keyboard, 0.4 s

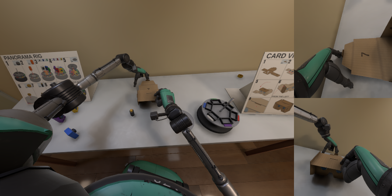R 33 420 350, -41 71 57, 13 -57 81, 0, tips 21 44 80, 16 55 126, 6 43 75, -10 40 66, -22 39 60. L -57 484 537, -2 99 -13, -82 -9 -57, 96, tips 15 10 124, 24 -101 126, 6 -103 125, -10 -40 66, -22 -39 59. Base. Camera 507, -3 78 63, 100 4 0

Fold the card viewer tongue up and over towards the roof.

R> f1 s4 index 1 -3 -1
